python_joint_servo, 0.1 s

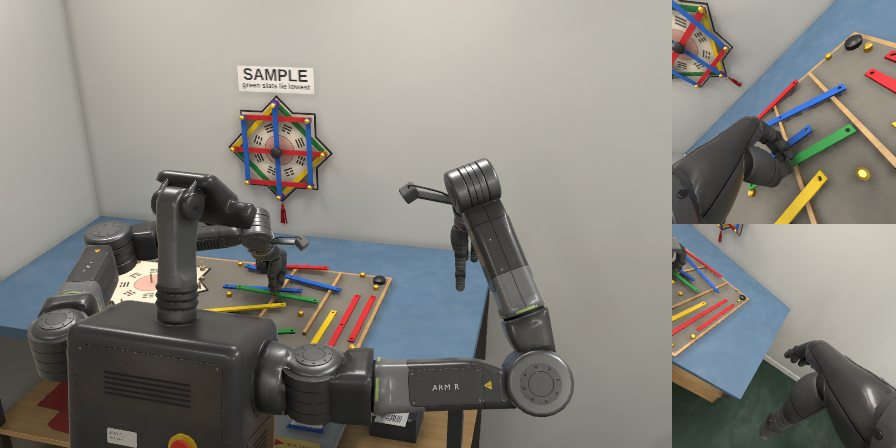R joints 104 80 -29 112 -86 116 -150, 366 -413 277, 0 0 -100, 100 0 0, 96, tips 15 -12 123, 21 106 124, 4 106 125, -13 107 122, -28 104 102. L joints 108 21 -89 88 60 -84 69, 626 57 45, -3 8 -100, -100 -5 2, 0, tips 15 -40 123, 23 -52 124, 6 -55 125, -10 -40 59, -21 -40 54. Torso joints 138. Base. Camera -782 -524 853, 88 26 -39, 28 -96 -3
right.servo_j([1.820, 1.402, -0.504, 1.959, -1.495, 2.016, -2.621])
right.gripper.move(0.096)
right.move_thumb(0.015, -0.012, 0.123)
right.move_index(0.021, 0.106, 0.124)
right.move_middle(0.004, 0.106, 0.125)
right.move_ring(-0.013, 0.107, 0.122)
right.move_little(-0.028, 0.104, 0.102)
left.servo_j([1.893, 0.372, -1.557, 1.541, 1.039, -1.466, 1.209])
left.gripper.move(0.000)
left.move_thumb(0.015, -0.040, 0.123)
left.move_index(0.023, -0.052, 0.124)
left.move_middle(0.006, -0.055, 0.125)
left.move_ring(-0.010, -0.040, 0.059)
left.move_little(-0.021, -0.040, 0.054)
torso.move(0.138)
base.move(0.000, 0.000, 0.000)

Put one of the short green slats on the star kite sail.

left.servo_j([1.909, 0.370, -1.542, 1.538, 1.055, -1.484, 1.198])
left.move_thumb(0.016, -0.045, 0.122)
left.move_index(0.022, -0.050, 0.124)
left.move_middle(0.006, -0.051, 0.123)
left.move_ring(-0.010, -0.041, 0.057)
left.move_little(-0.021, -0.041, 0.052)
